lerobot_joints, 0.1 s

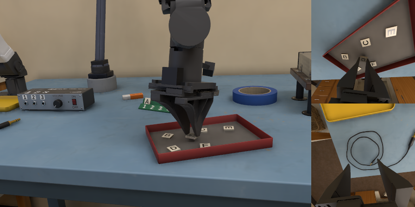R joints 1 29 69 86 90 -1, 399 -293 118, -7 0 -100, -5 100 0, 75. L joints -10 23 99 49 84 -31, 420 367 23, 18 -8 -98, 37 93 -1, 19. Camera 936 436 226, -93 -25 -27, -24 97 -7
{"right_j1.pos": 1.4, "right_j2.pos": 29.3, "right_j3.pos": 69.1, "right_j4.pos": 85.7, "right_j5.pos": 90.2, "right_j6.pos": -1.4, "right_grip.pos": 100, "left_j1.pos": -9.9, "left_j2.pos": 22.7, "left_j3.pos": 98.8, "left_j4.pos": 48.8, "left_j5.pos": 83.6, "left_j6.pos": -31.0, "left_grip.pos": 25}

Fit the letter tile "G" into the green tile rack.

{"right_j1.pos": 1.4, "right_j2.pos": 29.3, "right_j3.pos": 69.1, "right_j4.pos": 85.7, "right_j5.pos": 90.2, "right_j6.pos": -1.4, "right_grip.pos": 100, "left_j1.pos": -10.0, "left_j2.pos": 22.5, "left_j3.pos": 99.1, "left_j4.pos": 47.2, "left_j5.pos": 86.7, "left_j6.pos": -14.7, "left_grip.pos": 22}
